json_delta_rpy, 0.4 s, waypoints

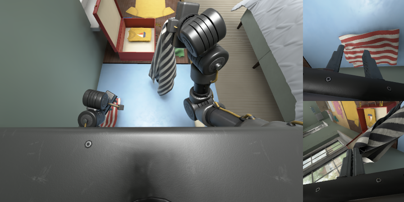R 542 -79 1330, 88 17 -45, -47 9 -88, 2. L 373 218 971, 28 -1 -96, -83 51 -24, 40. Base. Head 0 66. Camera 110 0 1618, 41 0 -91, 0 -100 0

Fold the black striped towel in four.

{"right": {"position": {"x": -0.1, "y": 0.0, "z": 0.2}, "rotation": {"roll": 0.0, "pitch": -0.1, "yaw": 0.0}}, "base": {"forward": -0.1, "left": 0.0, "turn_left": 0.0}}
